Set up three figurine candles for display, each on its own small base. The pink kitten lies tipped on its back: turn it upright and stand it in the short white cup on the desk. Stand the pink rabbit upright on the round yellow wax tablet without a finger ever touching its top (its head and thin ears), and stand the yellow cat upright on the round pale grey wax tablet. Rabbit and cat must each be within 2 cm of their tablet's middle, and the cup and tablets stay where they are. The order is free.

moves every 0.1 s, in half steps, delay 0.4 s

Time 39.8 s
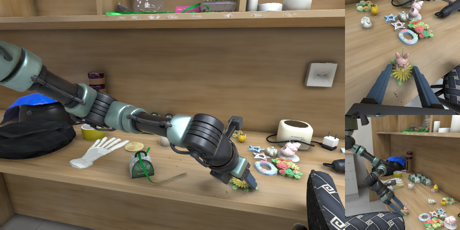C518 R546579358552571548568500427049e453537373

R441448535500508500500
R422474546500510500500
R413490550500510500500
R410498553501510502500
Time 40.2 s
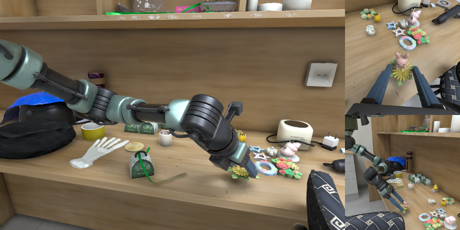C518 R543566360552571548568500426049e451533378

R410500553501512502500
R411500554500512500500
R410502553500510500500
R410502553498510501500
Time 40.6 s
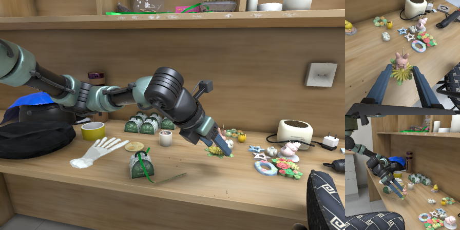C518 R526561370556570544562500421049e427532387

R410500553498510501500
R408500554501510502500
R408500554501512502500
R409500556500512500500e391424438
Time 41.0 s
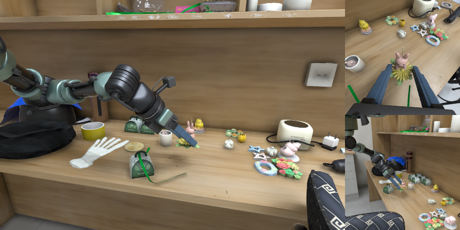C518 R506561382560570538554500416049e396525387

R409502556500510500500e410420437
R413510550498510501500e433414448
R429532541498508501500e460438465
R451554531500506500500e485466486
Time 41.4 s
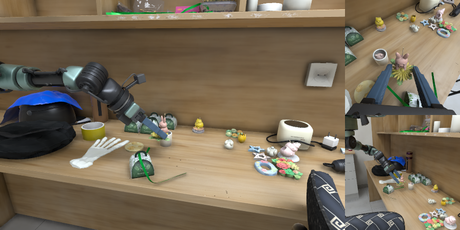C518 R489561392562571534548500412049e374514380

R473558517e501492502
R491548504500502500500e505516504
R499528498e503520500
Re500506500
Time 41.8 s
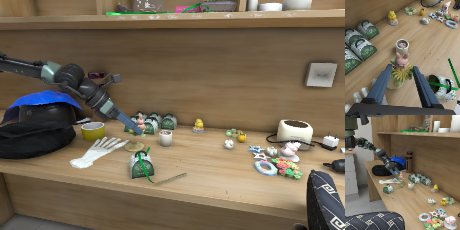C518 R470564403564571529541500409049e359498369

hold
hold
R503504500
R503510500
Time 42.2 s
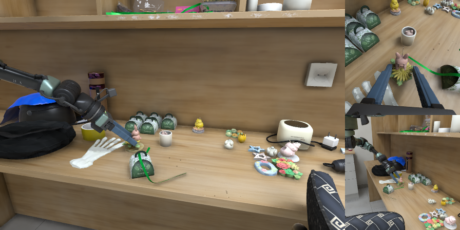C518 R467575406565571528539499408049e359499369

R500514500
R500512500
hold
R500502500500500500512
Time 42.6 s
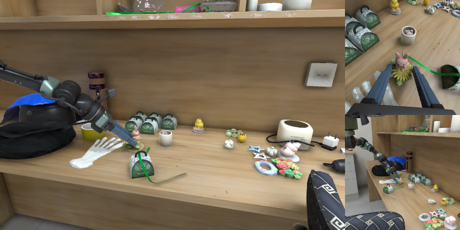C518 R467575406565571528539500408049e359499369

hold
hold
hold
hold
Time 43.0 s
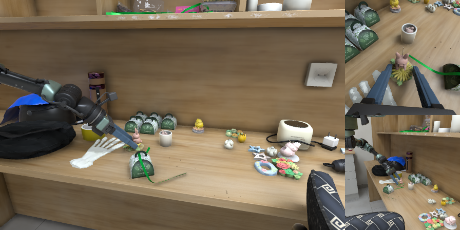C518 R467577406565571528539500408049e359501369

hold
R489484495
R477466489500500500519
R467452485
R461444484
R460444482
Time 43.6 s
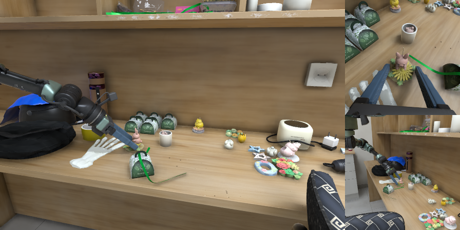C518 R467577405565571528539500408061e359499368

R461448484
R469460488
R479472491
R489486495
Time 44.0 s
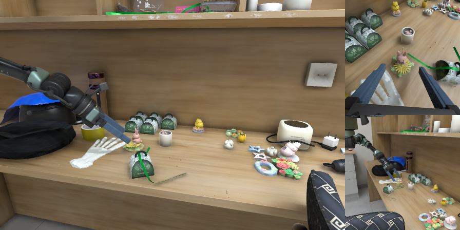C518 R459566402565571528540500408080e355482362

hold
R500500500
hold
hold
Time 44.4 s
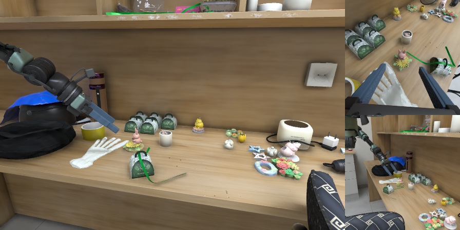C518 R453558400565571528540500408080e356468357

hold
hold
hold
hold
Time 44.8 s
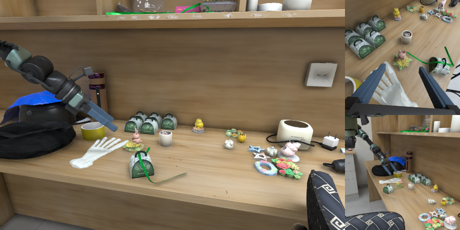C518 R453558400565571528540500408080e356468357

hold
hold
hold
hold
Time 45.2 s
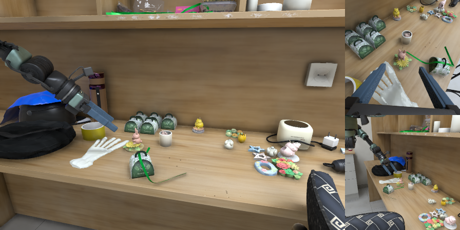C518 R453558400565571528540500408080e356468357

done
